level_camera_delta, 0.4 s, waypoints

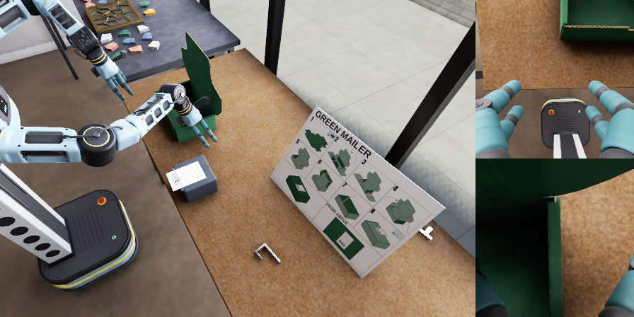R -143 820 782, 36 92 14, 46 -4 -89, 112, tips 19 -94 113, 19 94 113, -19 95 113, -19 -93 114. L -460 710 909, 23 97 13, 48 0 -88, 83, tips 19 50 131, 19 -50 131, -19 -50 131, -19 51 131. Base. Camera 1629, 0 79 61, 100 1 0

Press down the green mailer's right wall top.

R507527504502500496500t500500500i500500500m500500500r500499499 L500500500500500500501t500500500i500500500m500500500r500500500 B500500500
